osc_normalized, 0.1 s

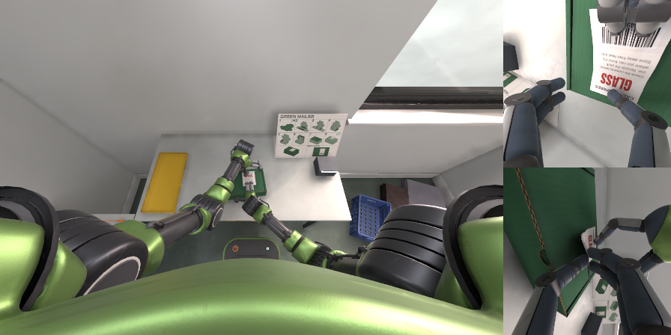R 453 14 115, 88 10 -47, 47 5 88, 0, tips 0 -5 145, 12 8 146, -12 8 146. L 548 -9 118, 6 -46 -89, -10 88 -46, 62, tips 0 39 145, 12 -40 147, -12 -40 147. Base. Head 0 62. Camera 96 0 1007, 47 0 -88, 0 -100 0

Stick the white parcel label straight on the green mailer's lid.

[0.000, 0.000, 0.000, 0.000, 0.000, 0.000, 1.00, 0.000, -0.006, 0.005, 0.000, 0.000, 0.000, 0.000, 0.000, 0.000, -0.038, -0.004, 0.012, 0.000, 0.000, 0.000, -0.06, 0.000, 0.008, -0.001, 0.000, 0.000, 0.000, 0.000, 0.000, 0.000, 0.000, 0.000, 0.000, 0.000, 0.000]
